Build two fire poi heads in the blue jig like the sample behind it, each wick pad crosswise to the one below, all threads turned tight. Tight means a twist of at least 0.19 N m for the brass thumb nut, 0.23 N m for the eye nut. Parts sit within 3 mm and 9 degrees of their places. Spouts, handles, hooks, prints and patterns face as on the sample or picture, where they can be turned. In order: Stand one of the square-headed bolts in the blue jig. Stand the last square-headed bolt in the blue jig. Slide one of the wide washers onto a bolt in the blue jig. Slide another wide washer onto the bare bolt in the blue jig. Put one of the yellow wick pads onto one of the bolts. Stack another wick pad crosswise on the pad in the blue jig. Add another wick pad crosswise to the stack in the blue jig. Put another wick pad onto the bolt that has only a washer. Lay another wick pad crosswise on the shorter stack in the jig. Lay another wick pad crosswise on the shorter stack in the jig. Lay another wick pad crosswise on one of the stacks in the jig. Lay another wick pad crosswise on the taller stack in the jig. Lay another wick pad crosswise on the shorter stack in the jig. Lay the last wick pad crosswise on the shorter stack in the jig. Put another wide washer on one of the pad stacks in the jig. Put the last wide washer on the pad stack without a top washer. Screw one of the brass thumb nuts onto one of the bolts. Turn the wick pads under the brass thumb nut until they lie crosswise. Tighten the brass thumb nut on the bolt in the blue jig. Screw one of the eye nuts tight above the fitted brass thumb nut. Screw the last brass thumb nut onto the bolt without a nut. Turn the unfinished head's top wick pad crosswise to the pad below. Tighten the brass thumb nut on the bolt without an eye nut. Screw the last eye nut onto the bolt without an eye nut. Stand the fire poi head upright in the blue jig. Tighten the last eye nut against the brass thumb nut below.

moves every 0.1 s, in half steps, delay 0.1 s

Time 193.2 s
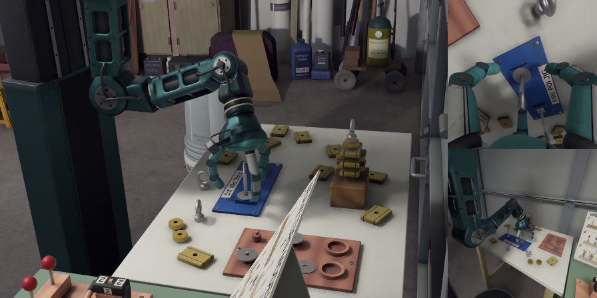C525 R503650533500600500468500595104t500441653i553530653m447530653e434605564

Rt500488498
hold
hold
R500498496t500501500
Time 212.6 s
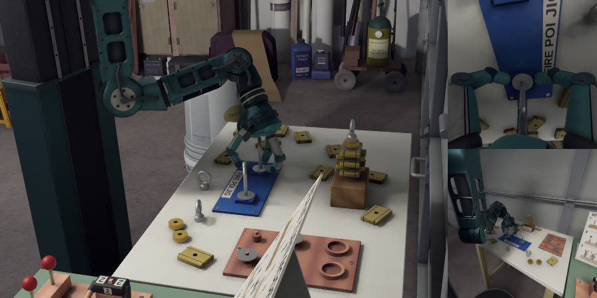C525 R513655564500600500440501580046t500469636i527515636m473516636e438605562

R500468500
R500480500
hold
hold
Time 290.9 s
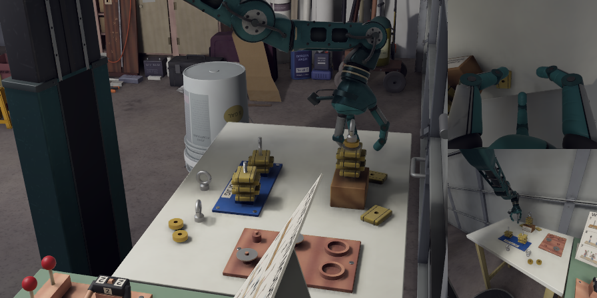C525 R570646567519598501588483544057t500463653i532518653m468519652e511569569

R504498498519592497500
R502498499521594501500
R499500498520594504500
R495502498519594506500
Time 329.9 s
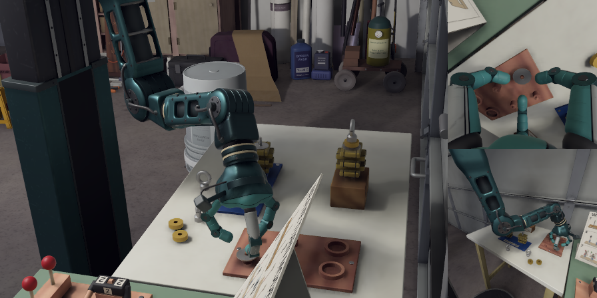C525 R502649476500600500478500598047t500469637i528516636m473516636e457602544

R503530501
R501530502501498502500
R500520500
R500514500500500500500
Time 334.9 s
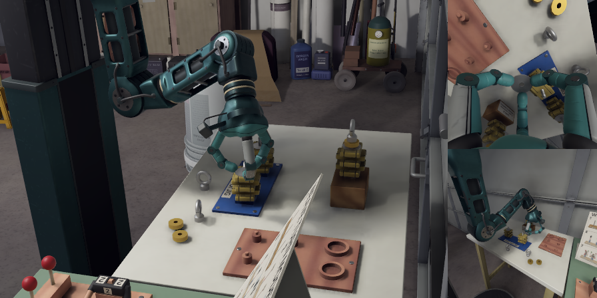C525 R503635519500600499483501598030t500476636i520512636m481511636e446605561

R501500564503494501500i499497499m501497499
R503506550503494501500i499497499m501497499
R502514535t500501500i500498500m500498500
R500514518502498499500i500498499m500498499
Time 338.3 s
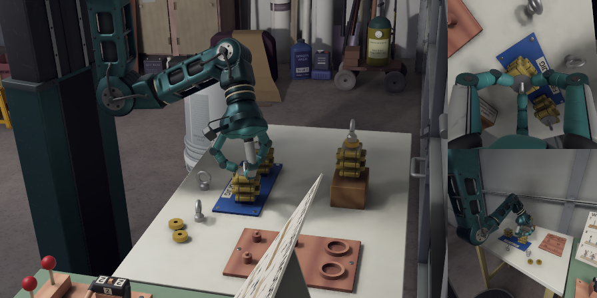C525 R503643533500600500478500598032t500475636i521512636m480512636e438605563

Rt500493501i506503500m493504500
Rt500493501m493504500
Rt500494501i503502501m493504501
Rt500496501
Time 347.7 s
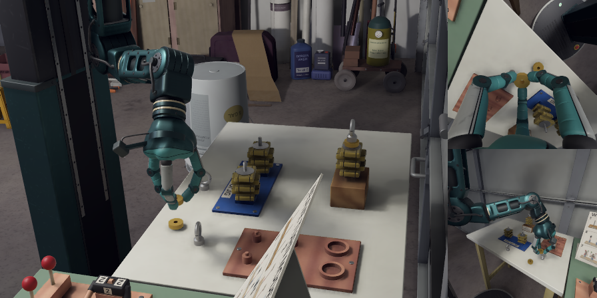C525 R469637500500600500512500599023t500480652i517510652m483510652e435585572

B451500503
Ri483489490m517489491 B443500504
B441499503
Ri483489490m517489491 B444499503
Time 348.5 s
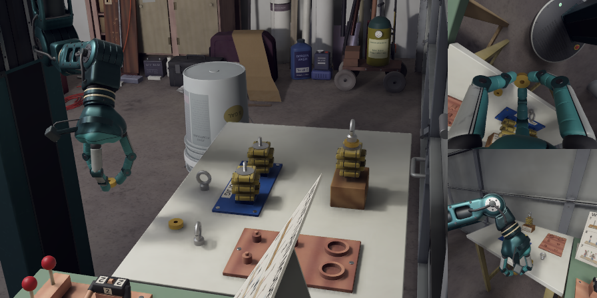C525 R433637521500600500512500599023t500480652i517510652m483510652e398585593

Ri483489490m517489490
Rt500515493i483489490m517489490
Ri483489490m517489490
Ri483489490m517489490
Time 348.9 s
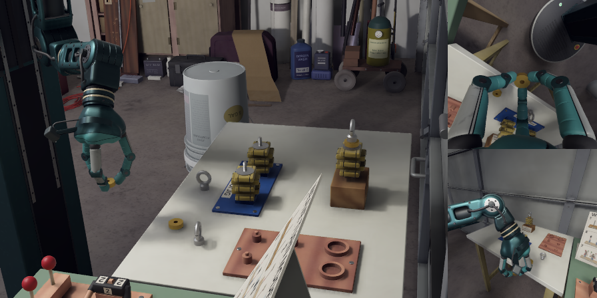C525 R434637521500600500511500599023t500480652i517510652m483510652e398585593

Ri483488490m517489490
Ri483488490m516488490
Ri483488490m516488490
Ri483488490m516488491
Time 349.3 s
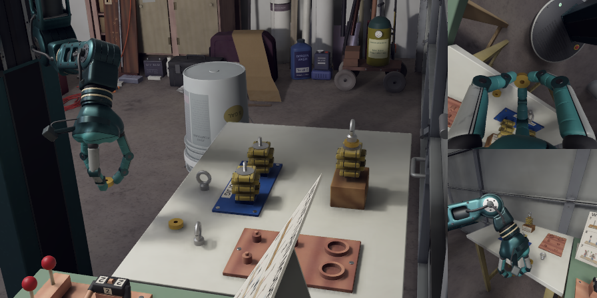C525 R433637521500600500512500599023t500480652i517510652m483510652e398585593

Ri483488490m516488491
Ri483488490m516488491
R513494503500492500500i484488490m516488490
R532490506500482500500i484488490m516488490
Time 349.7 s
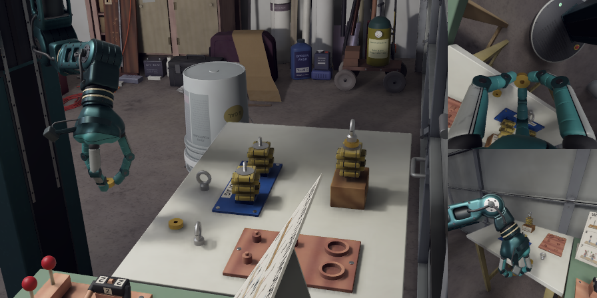C525 R434637521500600500511500599023t500480652i517510652m483510652e398585593

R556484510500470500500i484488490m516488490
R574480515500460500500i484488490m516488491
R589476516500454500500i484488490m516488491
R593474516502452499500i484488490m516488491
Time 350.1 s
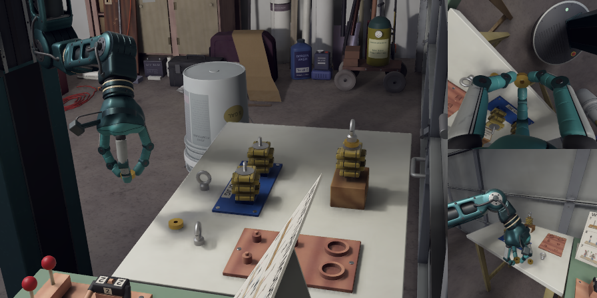C525 R447633523500600499487501599023t500480652i517510652m483510652e399585589

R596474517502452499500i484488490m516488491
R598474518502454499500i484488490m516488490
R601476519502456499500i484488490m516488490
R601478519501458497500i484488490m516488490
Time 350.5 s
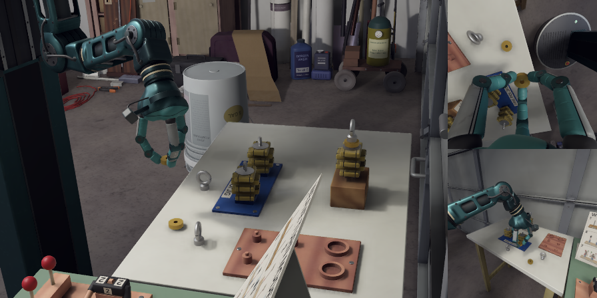C525 R467628527499600500454500589023t500480652i517510652m483510652e407585582

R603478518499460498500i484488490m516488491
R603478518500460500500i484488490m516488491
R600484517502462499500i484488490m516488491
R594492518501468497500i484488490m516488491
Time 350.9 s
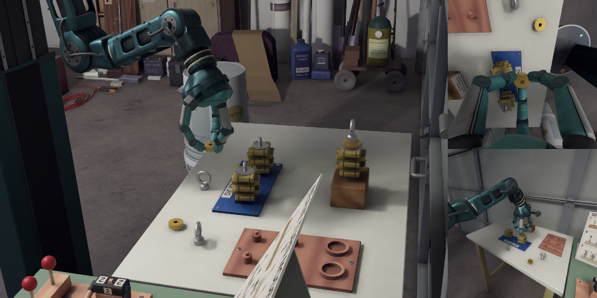C525 R489624531499600500430499571023t500480652i517510652m483510652e420584575

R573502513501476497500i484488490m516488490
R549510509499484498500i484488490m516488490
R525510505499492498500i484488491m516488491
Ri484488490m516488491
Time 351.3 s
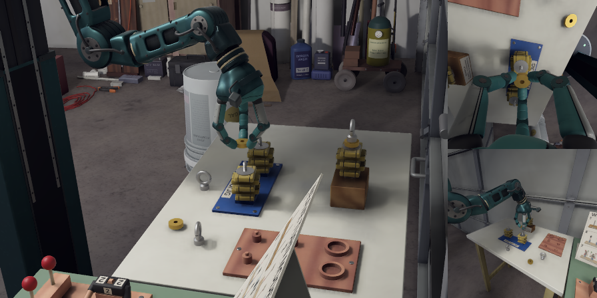C525 R503625534500600500419500559023t500480652i517510652m483510652e430581571

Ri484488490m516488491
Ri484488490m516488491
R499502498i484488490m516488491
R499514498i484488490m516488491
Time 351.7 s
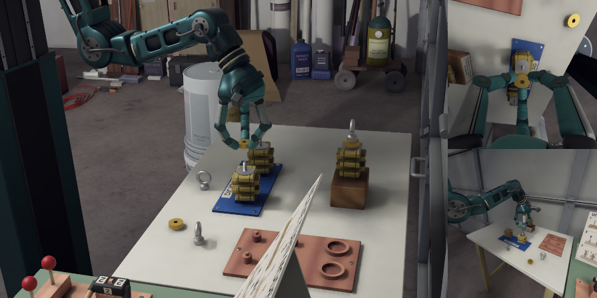C525 R503625534500600500419500559023t500480652i517510652m483510652e430581572

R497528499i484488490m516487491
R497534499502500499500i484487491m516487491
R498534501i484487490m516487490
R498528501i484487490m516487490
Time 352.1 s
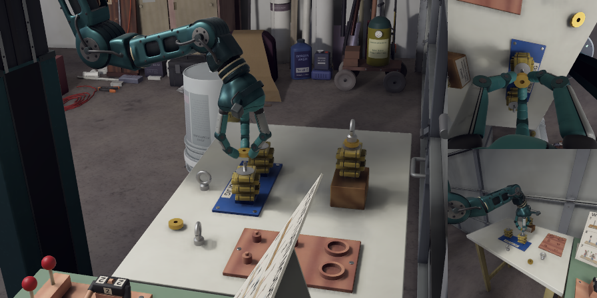C525 R503630533500600500419500559023t500480652i517510652m483510652e429581572

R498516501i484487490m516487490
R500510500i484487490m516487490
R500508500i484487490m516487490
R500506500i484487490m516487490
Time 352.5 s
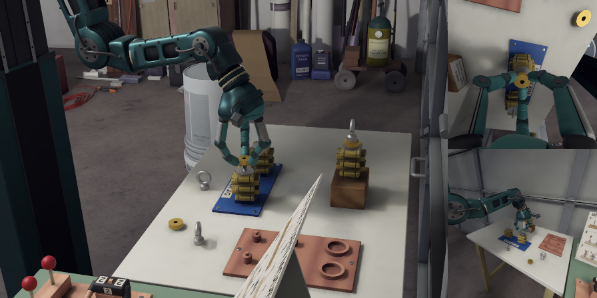C525 R503634533501600500419500559023t500480652i517510652m483510652e429581572

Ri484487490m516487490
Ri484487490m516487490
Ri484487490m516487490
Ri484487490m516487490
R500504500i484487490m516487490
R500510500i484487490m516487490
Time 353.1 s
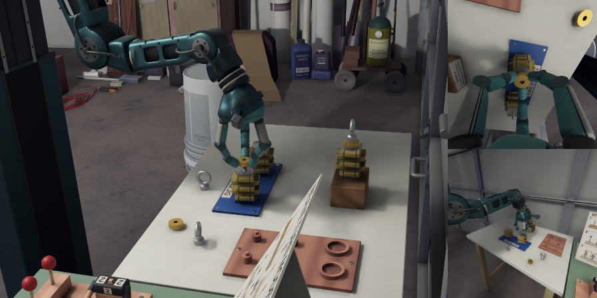C525 R503635533501600500419500559023t500480652i517510652m483510652e429581572

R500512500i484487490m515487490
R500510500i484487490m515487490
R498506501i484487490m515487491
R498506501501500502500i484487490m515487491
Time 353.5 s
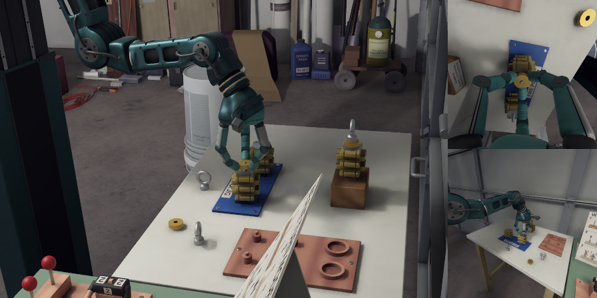C525 R503637533501600500419501559023t500480652i517510652m483510652e429581572

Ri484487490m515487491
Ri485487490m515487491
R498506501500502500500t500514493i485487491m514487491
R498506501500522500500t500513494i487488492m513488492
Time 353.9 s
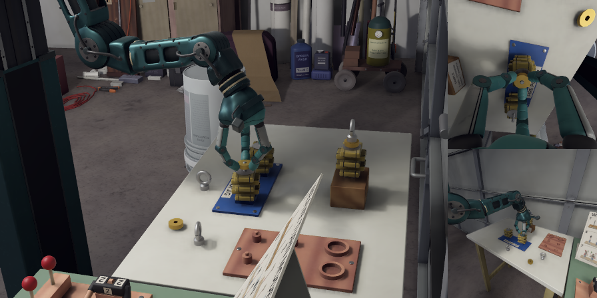C525 R503637533501600500419500559023t500480652i517510652m483510652e429581572

R498506501501550502500i488489493m512489493
R499506503502580504500t500512495i488489493m512489493
R501506502501602502500i489489494m511489494
R500506500501614502500t500511495i489490494m511490494
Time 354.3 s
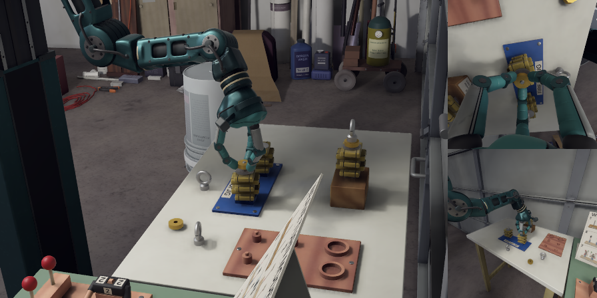C525 R503637533500600501450499587023t500480652i517510652m483510652e432580572

R500506500499618503500i489490494m511490494
R500506500499618503500i489490494m510490494
R500506500499618503500i489490494m510490494
R500506500501618502500i489490494m510490494
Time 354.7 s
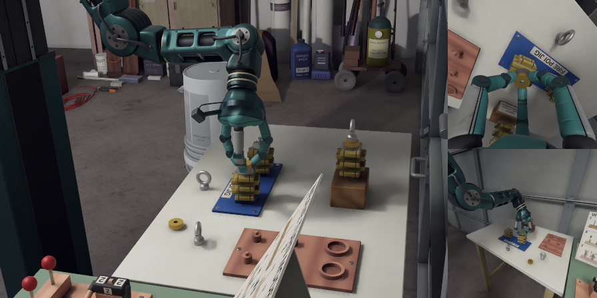C525 R503637533501600500542499591023t500480652i517510652m483510652e448572569

R500506500501616502500i490490494m510490494
R499506498502616504500i490490494m510490494
R499506498502618504500i490490494m510490495
R499506498501618502500i490490494m510490495
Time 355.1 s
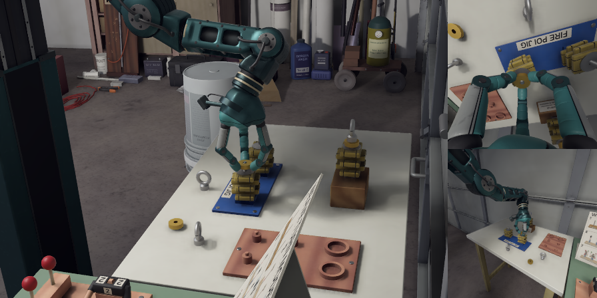C525 R503637533501600500592499539023t500480651i517510652m483510652e458564564

R497504499501616502500i489490494m510490495
R496504500503616501500i490490494m510490494
R496506500503618501500i490490494m510490494
R497506499503618501500i490490494m510490494
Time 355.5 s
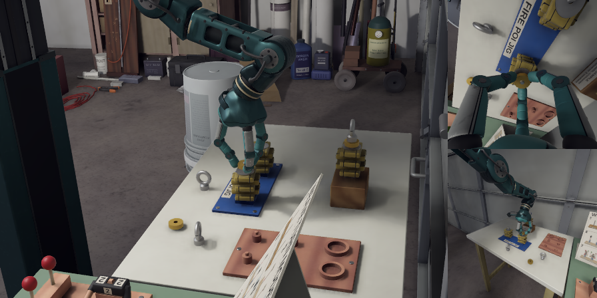C525 R503637533501600500591499458023t500480651i517510652m483510652e466552554

R497504499501618502500i490490495m510490495
R496506500501618502500i490490495m510490495
R496506502502616499500i490490494m510490494
R496506502502616499500t500510496i489490494m510490495
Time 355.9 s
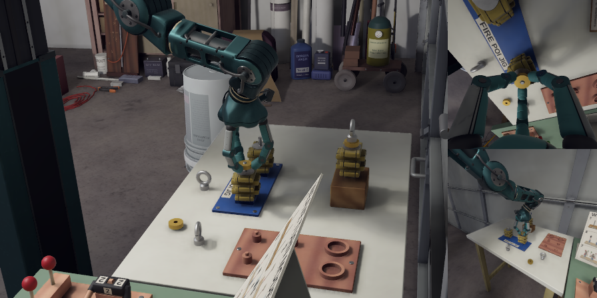C525 R503637533500600500528500404023t500480651i517510652m483510652e457559550

R496506502502618499500i489490494m510490495
R496506502500618500500i489490494m510490495
R496506502500616500500i489490494m510490494
R496506502502616499500i489490494m510490494
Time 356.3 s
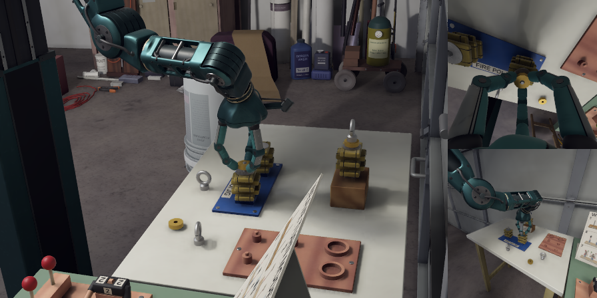C525 R503637533500600499447499415023t500480652i517510652m483510652e443571556

R497506504502618499500i490490494m510490494
R497506504500618500500i490490494m510490494
R499506503500616500500i490490494m510490494
R499506503500600500500i490490494m510490494
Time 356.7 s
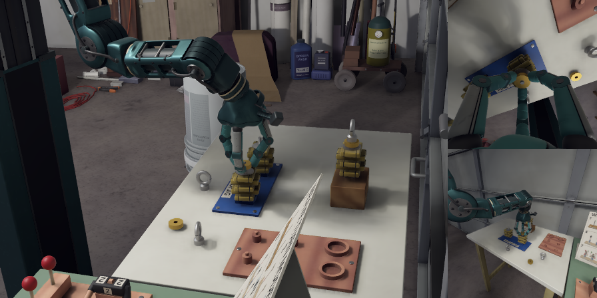C525 R503637533500600500401500483023t500480652i517510652m483510652e431579565

R501506502500582500500i490490494m510490494
R501506502500550500500i490490494m510490494
R499506503500522500500i490490494m510490494
Rt500511495i490490494m510490494
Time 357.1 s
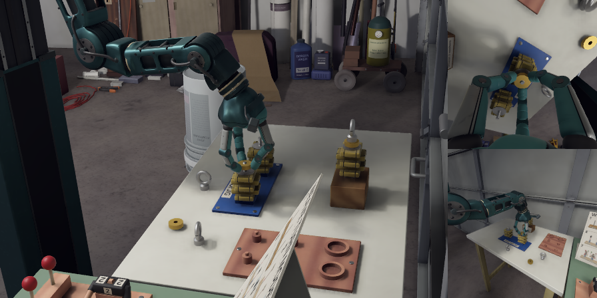C525 R503637533501600501405500532023t500480652i517510652m483510652e428581570

R498504501i490490494m510490494
Rt500509496i491491495m508492495
R498506501498498501500t500504498i496496498m504496498
R498506501500496500500t500499500i501500500m499500500
R498506501501492502500t500499500
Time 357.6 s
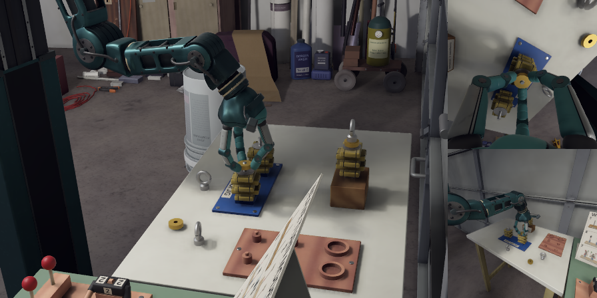C525 R503637533501600500405501532024t500479652i517510652m482510652e428581571

R500504500501484502500t500498500i501501500m499501500
R500502500500452500500t500498500i502501500m498501500
R499502498500416500500
R499500498500394500500
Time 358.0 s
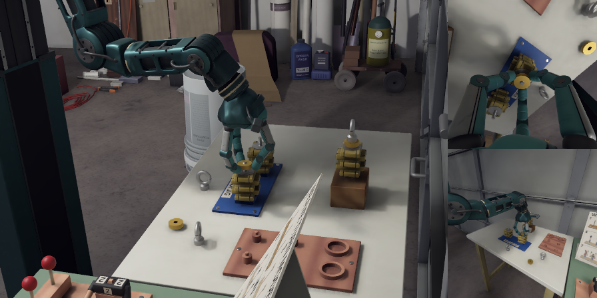C525 R503638533500600500401500516028t500477652i519511652m481511652e429581569

R502498499500388500500
R502498499502386499500
R502498499502386499500i501500500m499501500
R502500499501386497500
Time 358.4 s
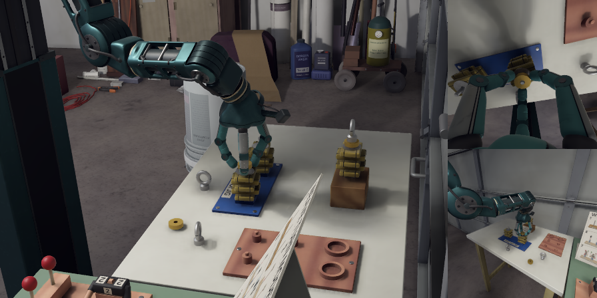C525 R503638533499600500420500441031t500476652i520512652m480512652e435577561

R502500499499386498500
R502498499500386500500
R502498499500386500500t500499500i501500500
R500498500500386500500
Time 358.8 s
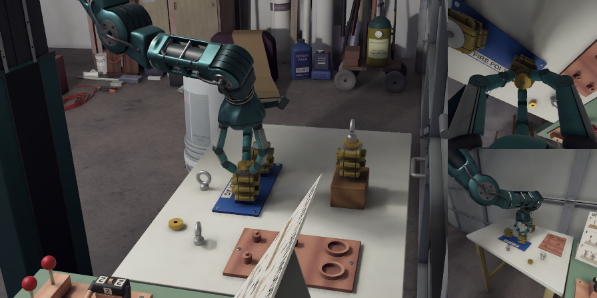C525 R503637533500600500500500400032t500476652i521512652m479512652e452564552

R501500502500386500500m499500500
R501500502501386502500
R501498502501386502500
R499498503500386500500
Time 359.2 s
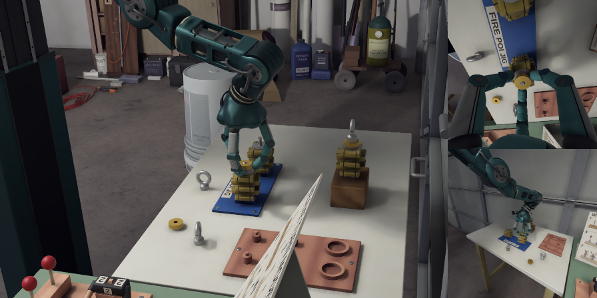C525 R503638533500600500567500426033t500475652i521512652m478513652e462554550

R499500503500386500500
R498500501500386500500
R498500501500386500500
R496502502498388501500
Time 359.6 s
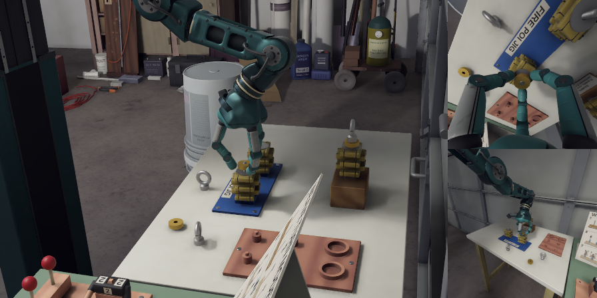C525 R503637533500600501599499510034t500475652i522512652m478513652e462558560

R498500501497388499500
R498500501499386498500
R498500501500386500500
R498500501500386500500
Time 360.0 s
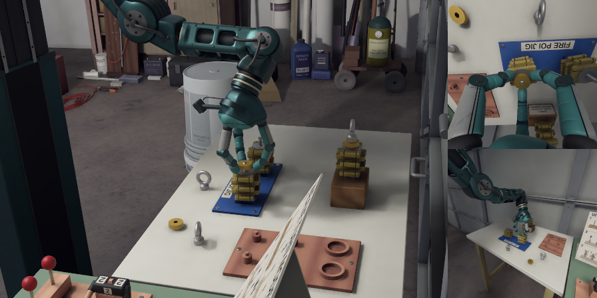C525 R503637533501600501568499574034t500475652i522512652m478513652e453568567

R498500501500386500500
R498500501499386498500
R498500501499386498500
R500500500499400498500
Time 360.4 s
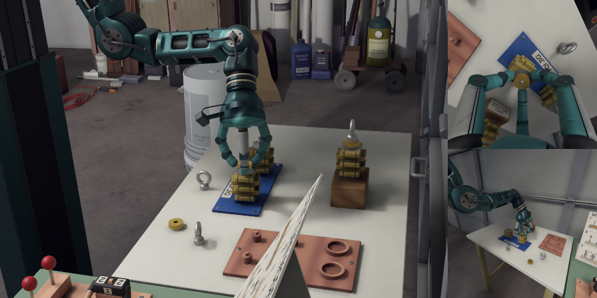C525 R503637533500600501491499600034t500475652i522512652m478513652e439577572

R499500498499420498500
R499500498499448498500
hold
R500500500500496500500
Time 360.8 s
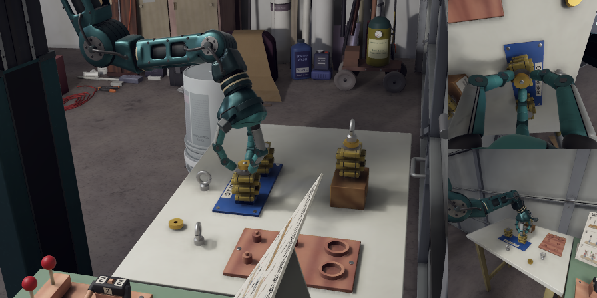C525 R503637533500600500437500577034t500475652i522512652m478513652e431581572

hold
hold
Rt500504500i496498500m504498500
hold
hold
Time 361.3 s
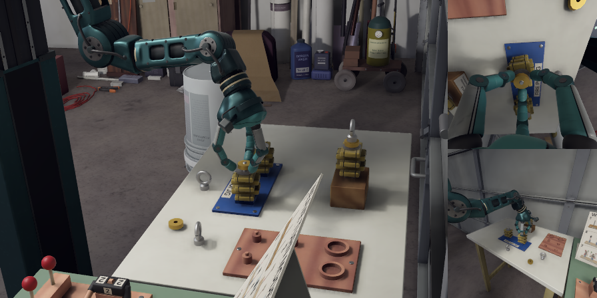C525 R503637533500600500435500576030t500477652i520512652m480512652e431581572

Ri496498500m504498500
Rt500499500i501500500m504498500
Rt500501500i498499499m502499499
Rt500506498i493496497m506496497
Rt500508497i491494496m507496496
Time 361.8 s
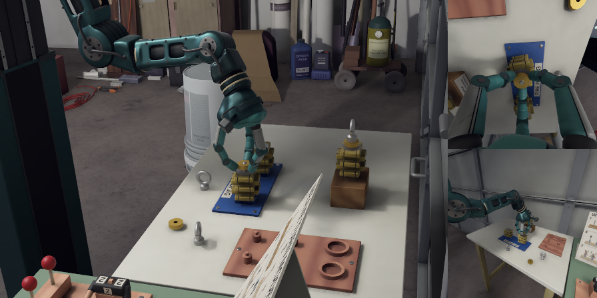C525 R503637533500600500435500576026t500477652i519511652m482510652e431581572

R500500500500520500500
R502500499500550500500t500507497i492495496m508495496
R503500501501580502500i492495496
R501502502499602503500i492495496
